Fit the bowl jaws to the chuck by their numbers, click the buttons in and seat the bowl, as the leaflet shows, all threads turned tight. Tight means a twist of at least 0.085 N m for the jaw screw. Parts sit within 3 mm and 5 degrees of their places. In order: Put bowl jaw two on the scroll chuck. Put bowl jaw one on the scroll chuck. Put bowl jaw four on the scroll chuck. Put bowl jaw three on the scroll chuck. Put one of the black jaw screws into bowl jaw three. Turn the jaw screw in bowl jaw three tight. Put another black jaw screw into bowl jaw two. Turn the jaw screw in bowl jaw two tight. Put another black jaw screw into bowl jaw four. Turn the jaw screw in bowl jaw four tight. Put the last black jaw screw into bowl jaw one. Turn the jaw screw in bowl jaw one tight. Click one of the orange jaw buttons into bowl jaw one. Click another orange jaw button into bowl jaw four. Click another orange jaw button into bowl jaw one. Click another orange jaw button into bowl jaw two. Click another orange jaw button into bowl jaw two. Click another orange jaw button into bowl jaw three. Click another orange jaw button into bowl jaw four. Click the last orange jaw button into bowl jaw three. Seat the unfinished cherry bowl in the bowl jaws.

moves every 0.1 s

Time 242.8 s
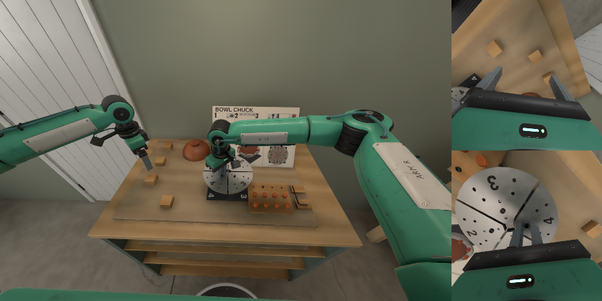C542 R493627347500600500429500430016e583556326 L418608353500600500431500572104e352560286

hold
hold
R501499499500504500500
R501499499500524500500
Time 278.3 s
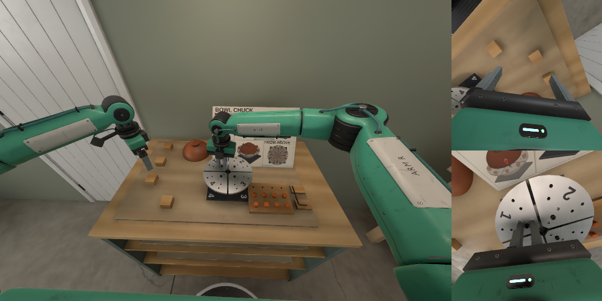C542 R494627362500600500600500492015e578552327 L418608353500600500431500572104e352560286

R501499499501444500500
R501499499500444500500
R501499499500444500500
R501499499501444500500
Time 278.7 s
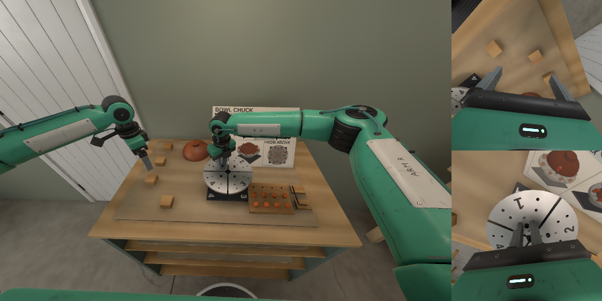C542 R494627362500600500573500568015e579554327 L418608353500600500431500572104e352560286

R501499499501444500500
R501499499501444500500
R501499499500444500500
R501499498500444500500
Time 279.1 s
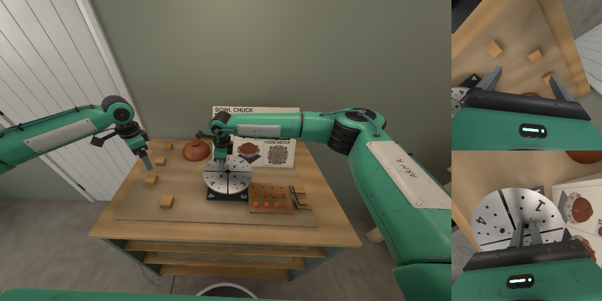C542 R494627362500600500498500600015e579555327 L418608353500600500431500572104e352560286

R501499499501444500500
R501499499501445500500e499500500
R501499499500444500500
R501499499500444500500
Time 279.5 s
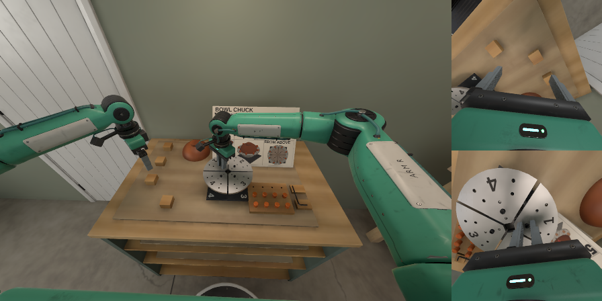C542 R494627362500600500424500565015e579556327 L418608353500600500431500572104e352560286

R501499499501445500500
R501499499501445500500
R501499499501444500500
R501499499500444500500
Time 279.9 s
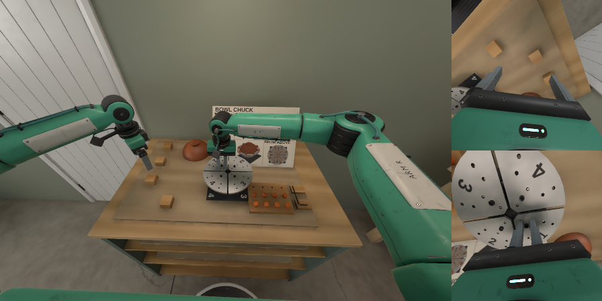C542 R494627362500600500401500488015e580557327 L418608353500600500431500572104e352560286

R501499499500444499500
R501499499501444500500
R501499499501448500500e499499500
R501499498500468500500
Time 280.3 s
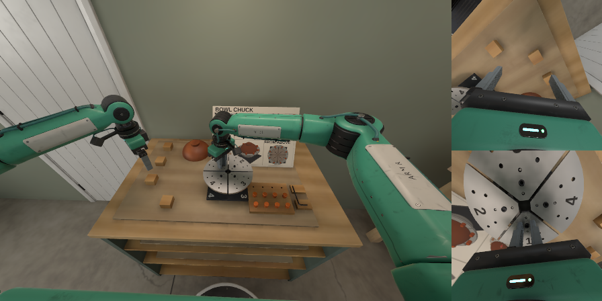C542 R494626362500600500440500420015e580558327 L418608353500600500431500572104e352560286

R501499499500488500500
hold
hold
R501499498500500500484
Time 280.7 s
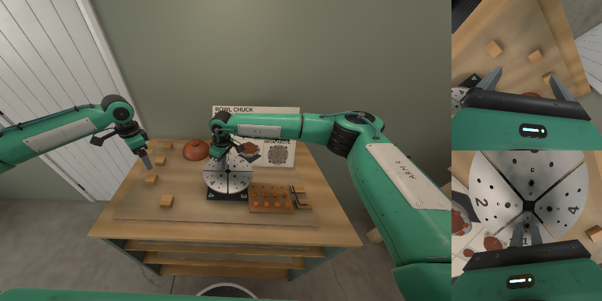C542 R494626362500600500449500414015e580557327 L418607353500600500431500572104e352560286

hold
R501499499
hold
R501499499500504500500
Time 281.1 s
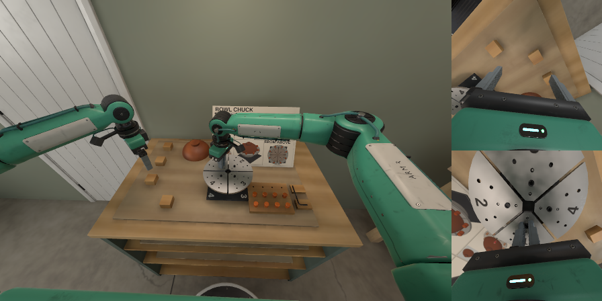C542 R494626362500600500449500414008e579557327 L418607353500600500431500572104e352560286

R501499499500523500500
R501499499500544500500
R501499499500554500500
R501499499500556500500
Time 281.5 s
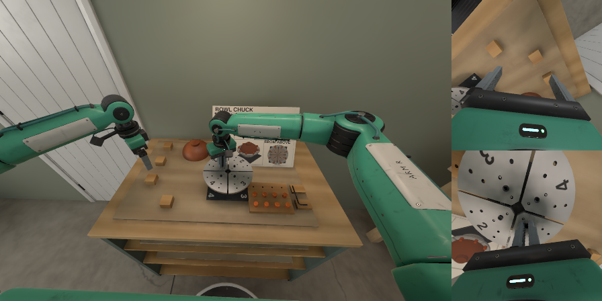C542 R494626362500600500407500462008e579557327 L418607353500600500431500572104e352560286

R501499499500556500500
R501499499500556500500
R501499499500556500500
R501499499499556500500e498495500
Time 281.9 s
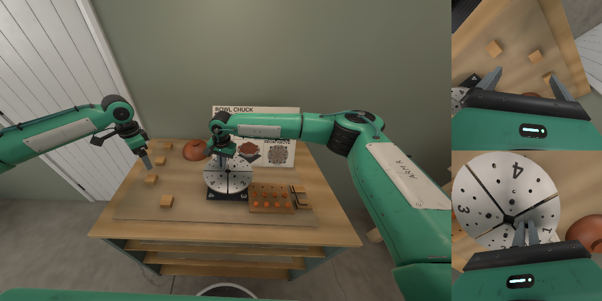C542 R494626362500600500410500543008e579557327 L418607353500600500431500572104e352560286

R501499499499557501500
R501499499500556500500
R501499499500556500500
R501499499500556500500
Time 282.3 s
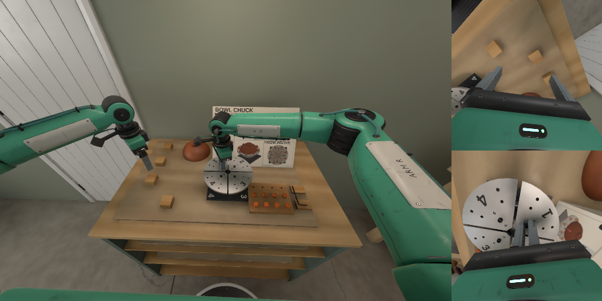C542 R494627362500600500472500596008e579555327 L418608353500600500431500572104e352560286

R501499499500555501500
R501499499500556501500
R501499499500557500500
R501499499499556500500e497495500
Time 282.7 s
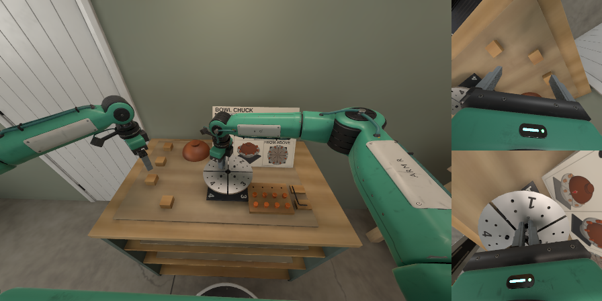C542 R494627362500600500553500585008e579555327 L418608353500600500431500572104e352560286

R501499499499556500500
R501499499500556500500
R501498499500556500500
R501498499500556500500
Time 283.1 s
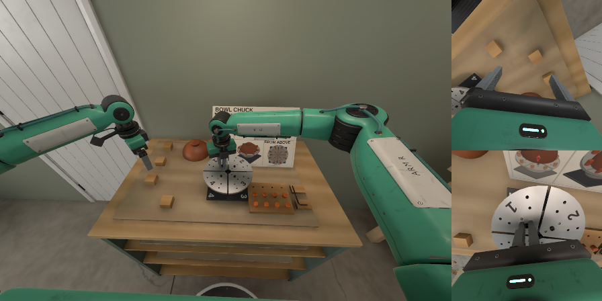C542 R494627362500600500598500518008e578552327 L418608353500600500431500572104e352560286

R501498499500556500500
R501498499500556501500
R501498499500556501500
R501498499499556500500e497495500
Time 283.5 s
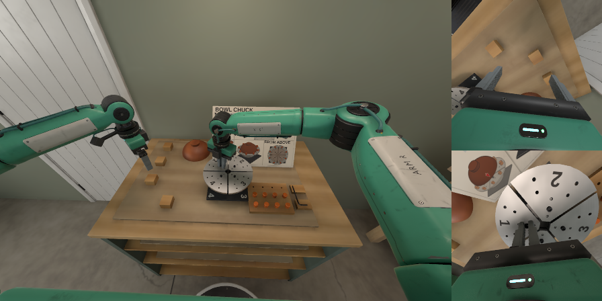C542 R494627362500600500580500440008e578551327 L418608353500600500431500572104e352560286

R500498499499556500500
R500498499500556500500
R500498499500557500500
R500498499500553501510
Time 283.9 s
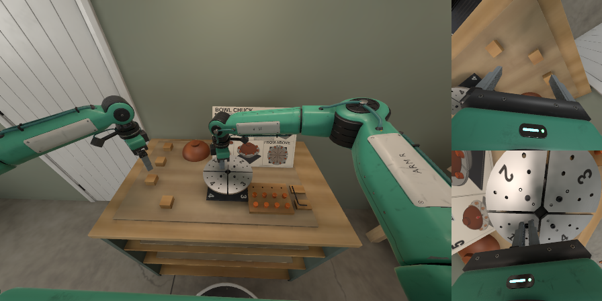C542 R494627362500600500508500400008e577549327 L418608353500600500431500573104e352560286

R500498499500533501508
hold
hold
R502500498500496500500
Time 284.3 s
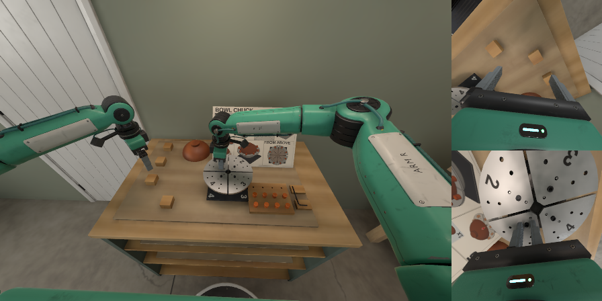C542 R494627362500600500490500400016e577548327 L418608353500600500431500572104e352560286

R502499498500477500500
R501499499500456500500
R501499499501446500500e498504501
R501499499501444500500
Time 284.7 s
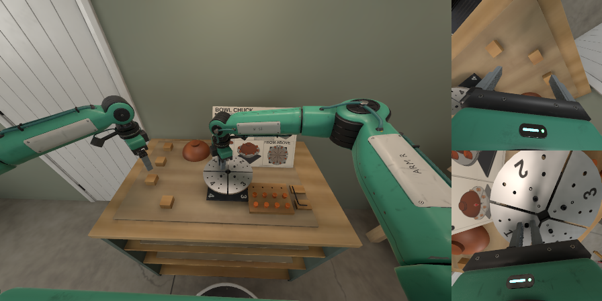C542 R494627361500600500552500414016e578549327 L418608353500600500431500572104e352560286

R501499499501444500500
R501500499501444500500
R501499499501444500500
R501499499501445499500
